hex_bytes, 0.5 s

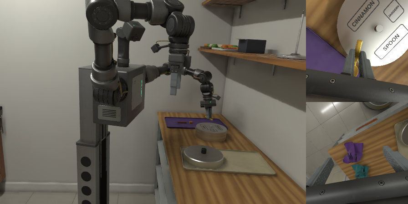R 87 159 847, 0 100 0, 21 0 98, 110. L 426 510 1676, 14 97 -21, -85 0 -53, 11. Base. Camera 624, 1 24 97, 100 -5 0

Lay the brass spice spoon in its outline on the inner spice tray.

8008008008008008000009FEB4D8996ED811C42EC6800800800
